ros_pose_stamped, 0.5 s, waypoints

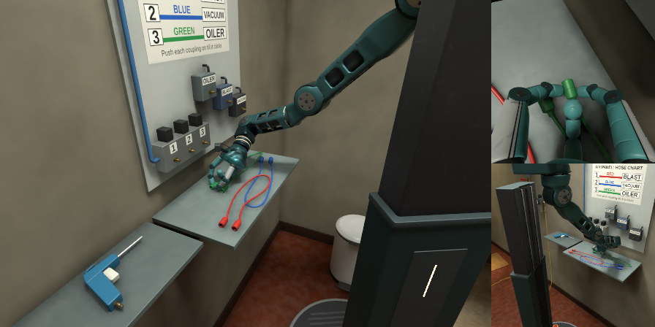R 245 489 7, -23 58 -78, 97 14 -18, 25, tips 0 -25 146, 14 8 151, 18 -11 99. Base. Camera -584 418 502, 89 -3 -45, -5 -100 -2
pose: {position: {x: 0.2445, y: 0.4886, z: 0.0069}, orientation: {x: -0.640, y: -0.693, z: -0.145, w: 0.299}}
gripper: {position: 0.0246}
thumb: {thumb_x: 0.0000, thumb_y: -0.0247, thumb_z: 0.1463}
index: {index_x: 0.0137, index_y: 0.0079, index_z: 0.1508}
middle: {middle_x: 0.0184, middle_y: -0.0106, middle_z: 0.0992}
base: {forward: 0.0000, left: 0.0000, turn_left: 0.000}

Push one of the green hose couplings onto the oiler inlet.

pose: {position: {x: 0.2443, y: 0.4886, z: 0.0061}, orientation: {x: -0.640, y: -0.693, z: -0.145, w: 0.298}}
gripper: {position: 0.0043}
thumb: {thumb_x: 0.0000, thumb_y: -0.0087, thumb_z: 0.1433}
index: {index_x: -0.0077, index_y: -0.0046, index_z: 0.1347}
middle: {middle_x: 0.0185, middle_y: -0.0103, middle_z: 0.0992}
